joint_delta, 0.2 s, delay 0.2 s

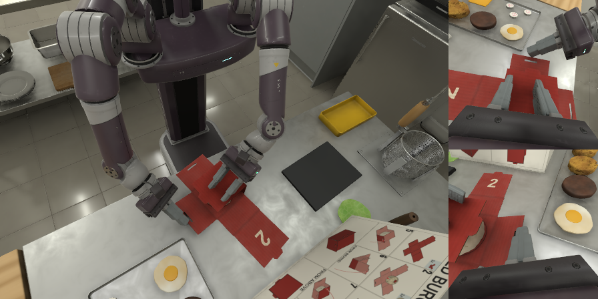R joints 27 38 42 83 111 44 14, 553 -278 42, 70 37 -61, 53 -84 10, 0. L joints -23 37 51 50 -96 -37 -120, 536 -157 82, 22 -74 -64, -96 -29 0, 39. Torso joints 733. Base. Camera 744 -300 714, -43 29 -85, 47 88 6

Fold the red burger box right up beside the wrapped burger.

R480446494554511494567500 L500505498500496501503500 B500500500
